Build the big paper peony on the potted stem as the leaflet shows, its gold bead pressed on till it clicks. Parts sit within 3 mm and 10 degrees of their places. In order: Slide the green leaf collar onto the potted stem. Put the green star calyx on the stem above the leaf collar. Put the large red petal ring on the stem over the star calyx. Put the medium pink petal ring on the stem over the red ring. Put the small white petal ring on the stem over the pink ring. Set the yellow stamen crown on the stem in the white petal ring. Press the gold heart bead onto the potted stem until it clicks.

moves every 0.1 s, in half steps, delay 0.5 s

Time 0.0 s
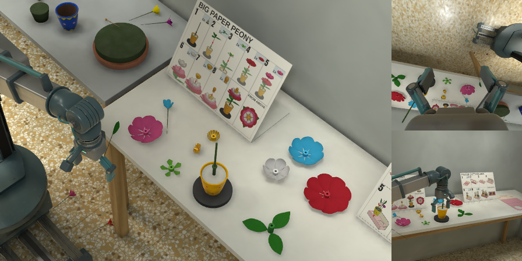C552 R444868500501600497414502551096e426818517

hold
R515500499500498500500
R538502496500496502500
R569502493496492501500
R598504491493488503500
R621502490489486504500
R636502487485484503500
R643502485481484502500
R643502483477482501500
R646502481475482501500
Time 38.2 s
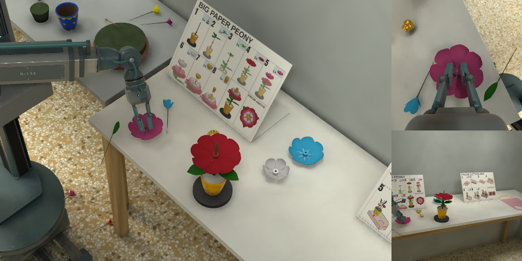C552 R474915579523581446408500461016e437865604

R573398432498472500500
R575400431500470498500
R575402429500468498500
R575404429500466498500
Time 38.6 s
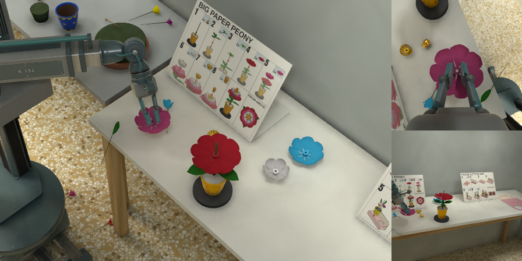C552 R482898572526581448411500455016e444851597

R576408427498466500500
R579414421498468500500
R580420417498470500500
R582430410500474498500
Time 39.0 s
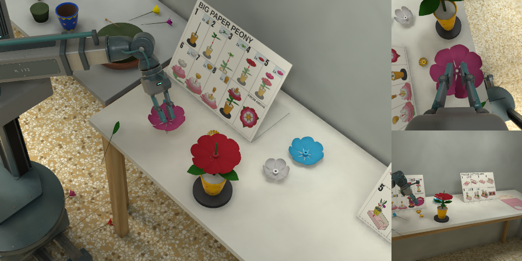C552 R494882561534582453419500442016e452838586

R581442405500476498500
R577458402500482498500
R572474405500488500500
R561488421498492500500
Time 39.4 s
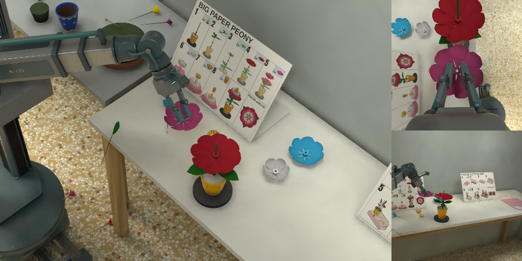C552 R507867549542582460431500428016e460826572

R546496439
R527500463
hold
hold
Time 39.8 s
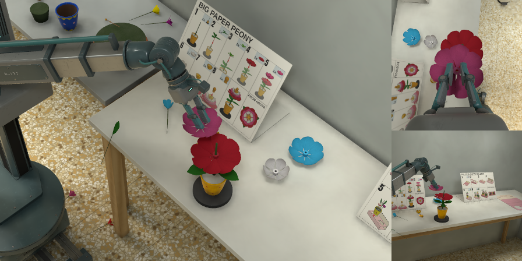C552 R520858534547581466441501420016e471818557

hold
hold
R502500500
hold
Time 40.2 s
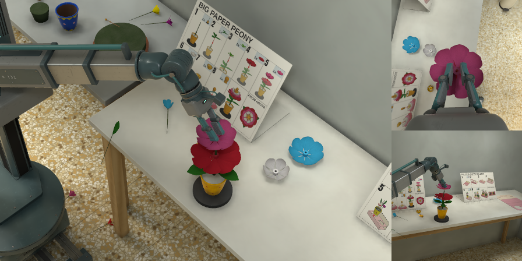C552 R527857525548581467443500418016e477818549

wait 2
R500508502
R500518502
R500522502
R500520502
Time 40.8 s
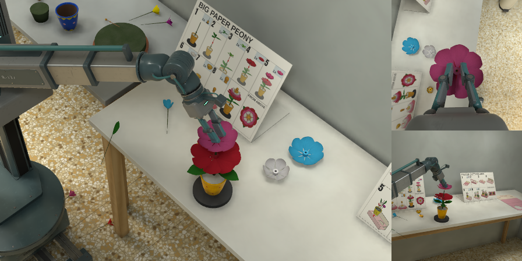C552 R528857524548581467443500418016e477818549

R500520500
R500524500
R500534500
R500542500
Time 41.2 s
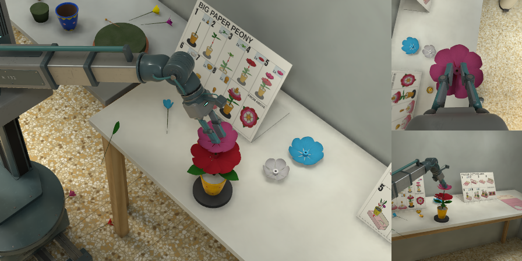C552 R528859524548581467443500418016e477820550

R500550500
R500550500
R500544500
R500534502
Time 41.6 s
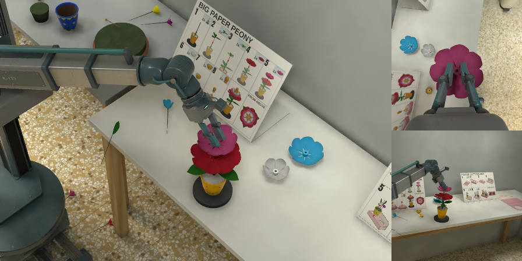C552 R528863525548581467443500418016e477823550

R500520502
hold
hold
hold
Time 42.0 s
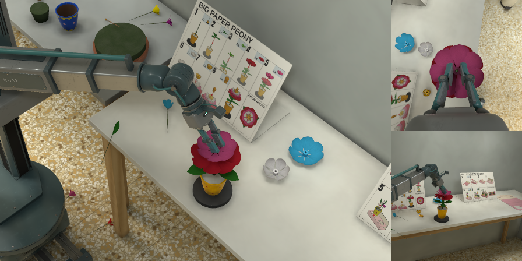C552 R528871525548581467443500418016e477830550

hold
R500502500502500500510
R500502500502500500507
hold
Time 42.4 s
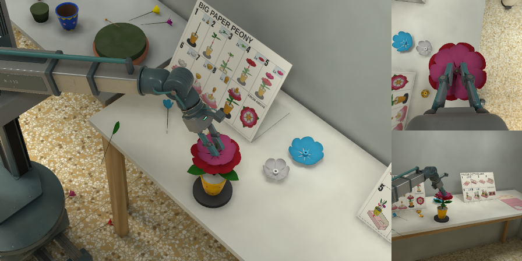C552 R528873525548581467443500418016e477832550

hold
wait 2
R490480506
R480460514
R472442523
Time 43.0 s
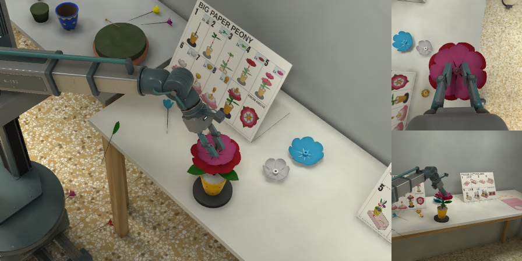C552 R528873525548581467443501418023e477832550

R473438531
R490448547498496500500
R512468566498492500500
R540488587498488498500
R562508598498486498500
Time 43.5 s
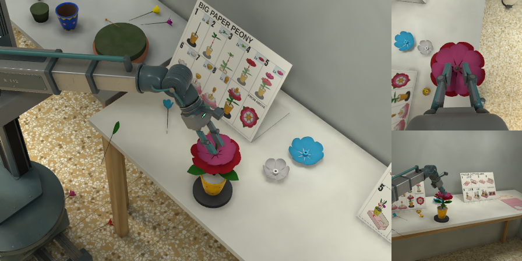C552 R525869527548581467443501418023e474828551

R583530596499488496500
R596550583497492495500
R602570558497496495500
R605586534497500495500
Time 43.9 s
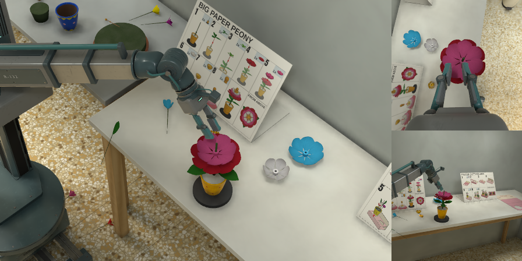C552 R526862536549581468446500416023e474822559

R603596509497502495500
R598604491497504493500
R593608478497506493500
R588608473497508495500
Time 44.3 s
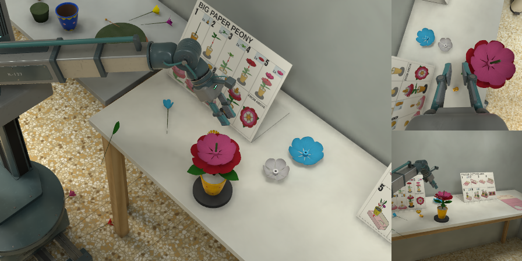C552 R540869550553579470450500413023e486828570

R583606476
R576598480498506498500
R560584487
R545566492
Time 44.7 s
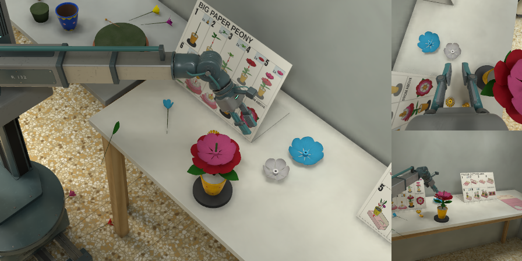C552 R556885550555577467448500414023e500843571

R526542495
hold
hold
hold
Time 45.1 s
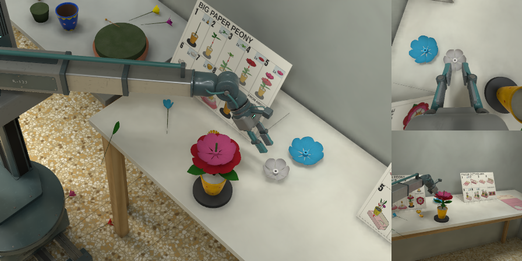C552 R569901547554576464445500416023e513858569

hold
hold
hold
R498500500
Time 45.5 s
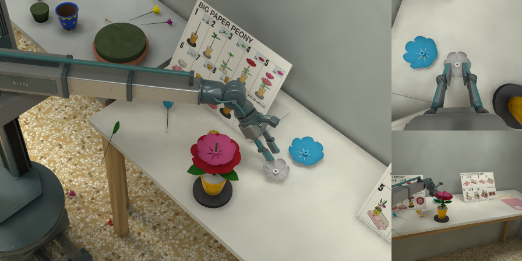C552 R572906546555576464445500416023e517862569

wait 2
R507504495500500500540
R514510491500500500540
R520516486500500500540
R521520486500500500540
R520522486500498500540
R519524488500498498540
R517526489500500498528
R514528493
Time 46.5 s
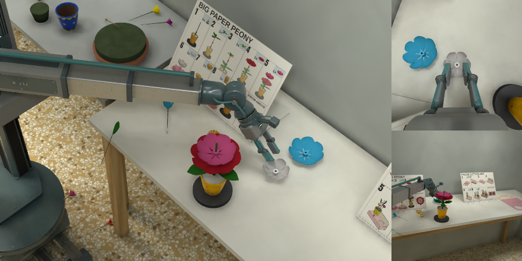C552 R573907545555576464445500416035e518864568

R510530494498500500500
R507530497
R502532498
R500532500
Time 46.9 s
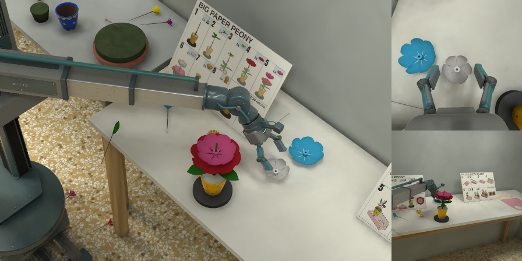C552 R577911543555576465446500416089e521867565

R500530500
R500526500
R500518500
hold
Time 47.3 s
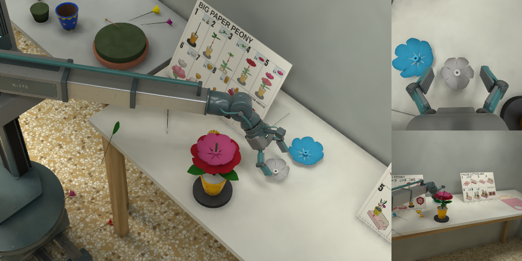C552 R578916542555575464446500416096e522872565

R500504500
hold
hold
R500500500500500500482
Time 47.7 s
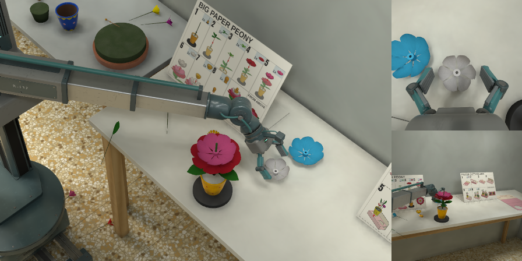C552 R578920542555575464446500416096e522875565

hold
hold
hold
hold
hold
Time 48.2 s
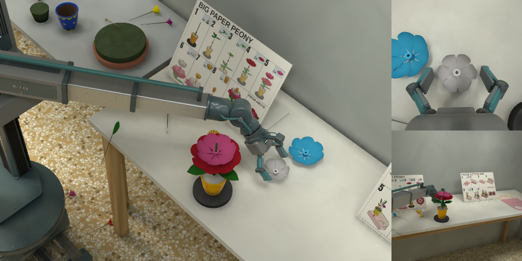C552 R578921542555575464446500416096e522876565

hold
hold
hold
R502480498
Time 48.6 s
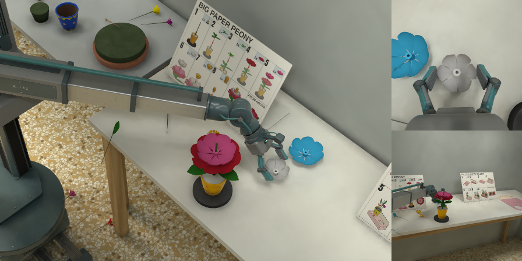C552 R578921542555575464446500416081e522876565

R500452498
R495414497
R485388495
R474370488
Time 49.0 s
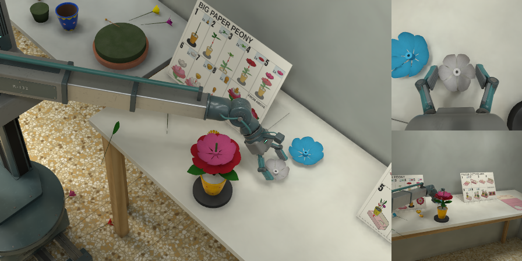C552 R578921542555575464446500416079e522876565

R465364484
R453362481500498500500
R444364477
R434368475
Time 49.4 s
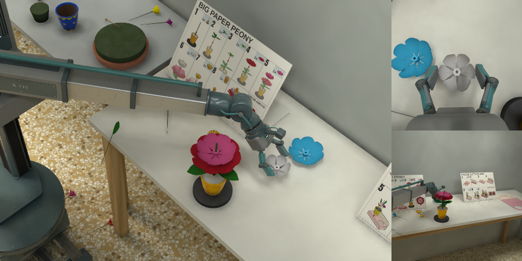C552 R578910542555575464446500416079e521866565

R424374473
R412384470
R401396468
R389410463
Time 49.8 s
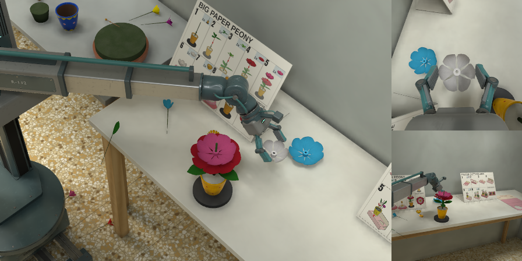C552 R571888539555575465446500416079e515847562

R382424461500502500500
R379442463500504500500
R382458461500506500500
R398476469500506500500
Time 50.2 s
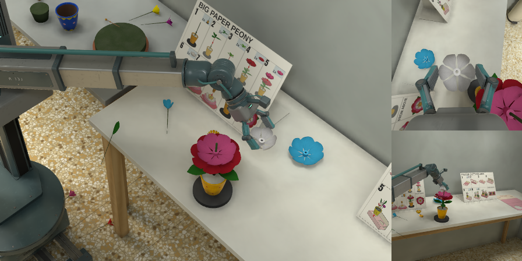C552 R557868534556575465446500416079e501830558

R420488474500506500500
R452496485
hold
hold
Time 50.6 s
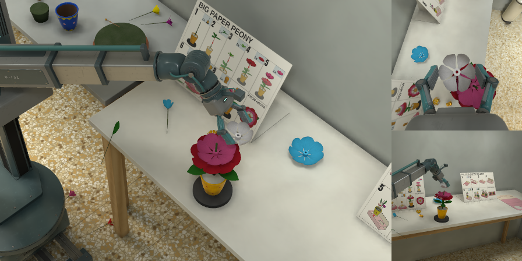C552 R538857528555575464445500416079e483821554

R498500498
hold
hold
R500508500
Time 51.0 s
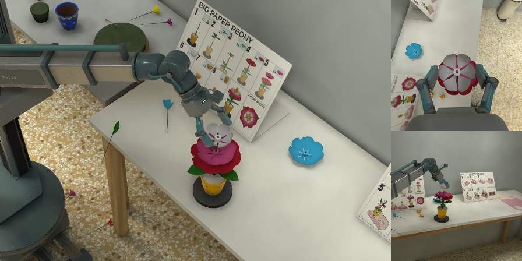C552 R528856525554575463443500418079e474820552

R502516500
R502520500
R502520500
R500518500
R500518500
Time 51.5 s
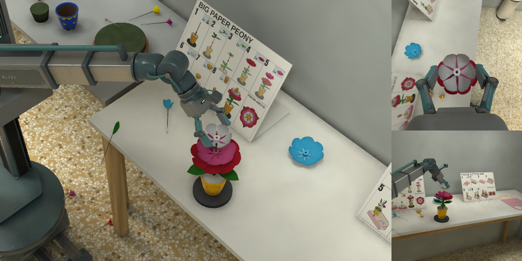C552 R528856524554575463443500418079e473820551

R500524500
R500530500
R500536500
R500538500
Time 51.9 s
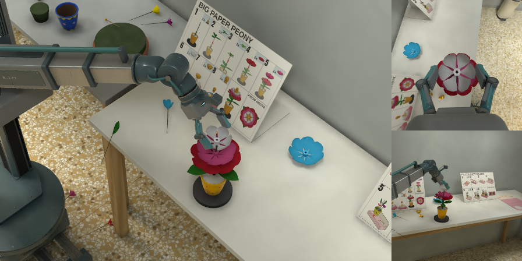C552 R528859524554575463443500418079e474823552

R500534500
R500528500
hold
R498508500
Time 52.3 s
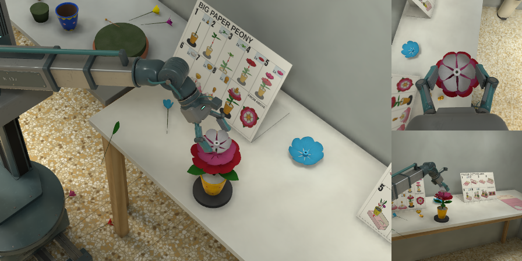C552 R528864524554575463443500418079e473826552

hold
hold
R500502500500500500512
hold
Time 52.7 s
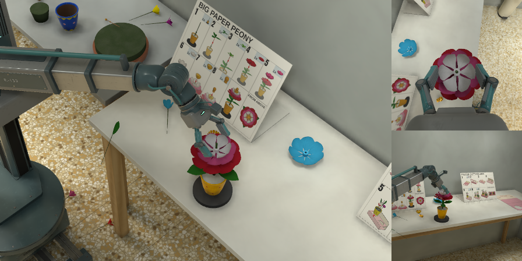C552 R528868524554575463443500418079e473830552

hold
R500500500
hold
hold
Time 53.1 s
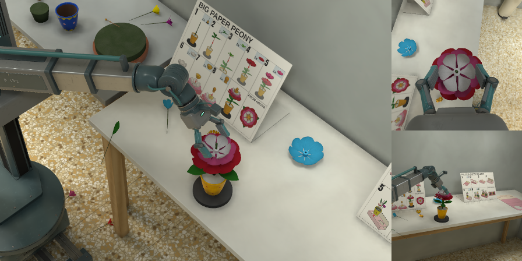C552 R528869524554575463443500418079e473831552

hold
hold
R490480506
R480462514
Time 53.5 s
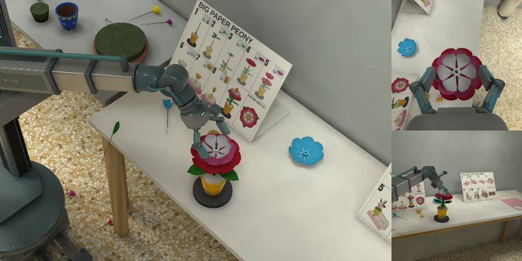C552 R528869524554575463443500418091e473831552

R473454531
R469460548498496500500
R467482575500490500500
R464502597500486502500
R464524615502482502500
R466544624502478502500
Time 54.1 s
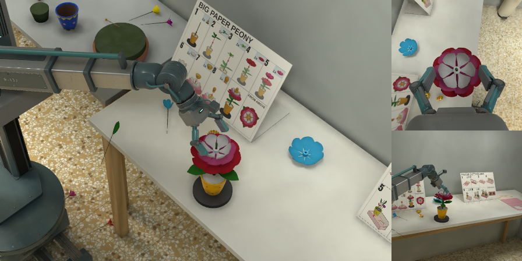C552 R525864526554575463443500418091e471827553

R475566621502476502500
R485586611502476502500
R499604598501478504500
R508618586503480505500
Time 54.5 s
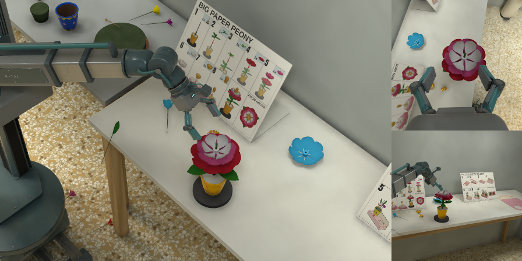C552 R520863540556575466448500414091e464826564

R514624575503482505500
R517628569503482503500
R518622566502484502500
R517612561502486502500
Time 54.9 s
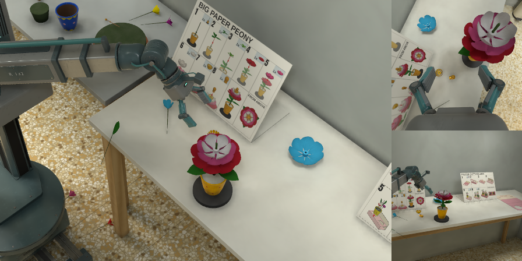C552 R517876559559576474460499408091e459836576

R515592551502490502500
R514572538502492500500
R509544523
hold
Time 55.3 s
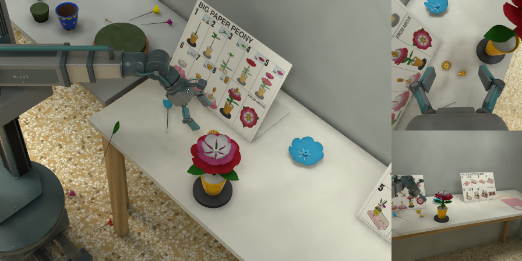C552 R519896570560578480469500405091e460853582

hold
hold
hold
R513508495500500500463
